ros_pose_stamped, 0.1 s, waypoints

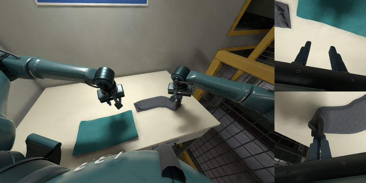R 547 -125 907, 29 -26 -92, 19 96 -22, 5. L 403 227 931, 29 12 -95, -56 83 -6, 44. Base. Head 15 42. Camera 110 22 1310, 72 19 -67, 26 -97 0
right_pose: {position: {x: 0.5473, y: -0.1247, z: 0.9075}, orientation: {x: 0.076, y: 0.977, z: -0.123, w: 0.157}}
right_gripper: {position: 0.0050}
left_pose: {position: {x: 0.4026, y: 0.2270, z: 0.9310}, orientation: {x: -0.293, y: 0.943, z: 0.017, w: 0.159}}
left_gripper: {position: 0.0443}
base: {forward: 0.0000, left: 0.0000, turn_left: 0.000}
head: {pan: 0.262, tilt: 0.733}

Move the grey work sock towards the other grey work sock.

right_pose: {position: {x: 0.5537, y: -0.0673, z: 0.9047}, orientation: {x: 0.009, y: 0.965, z: -0.214, w: 0.153}}
right_gripper: {position: 0.0042}
left_pose: {position: {x: 0.4024, y: 0.2267, z: 0.9305}, orientation: {x: -0.295, y: 0.941, z: 0.018, w: 0.166}}
base: {forward: 0.0000, left: 0.0000, turn_left: -0.001}
head: {pan: 0.259, tilt: 0.732}
